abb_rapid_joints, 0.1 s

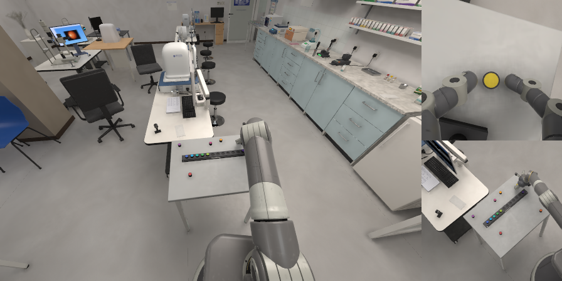R joints -7 71 -24 64 54 38 8, 872 -24 35, 45 16 -88, 41 -91 4, 35, tips 0 -31 175, 30 124 157, 0 27 178, -30 121 160. Torso joints 827. Camera 21 163 898, 70 5 -72, 8 -100 0
MoveAbsJ [-6.8,71.3,-23.5,63.7,54.0,38.3,8.3], vmax, fine, tool0;
g_MoveTo 34.6;
Set_thumb [0.0,-30.6,175.4];
Set_index [30.3,124.3,157.1];
Set_middle [0.0,27.2,177.9];
Set_ring [-30.3,121.4,160.0];
Set_torso [827.5];

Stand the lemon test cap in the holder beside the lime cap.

MoveAbsJ [-6.6,71.9,-23.2,63.3,54.3,37.8,8.1], vmax, fine, tool0;
g_MoveTo 27.0;
Set_thumb [0.0,-26.6,175.4];
Set_index [30.3,125.2,156.5];
Set_middle [0.0,23.3,177.9];
Set_ring [-30.3,125.1,156.5];
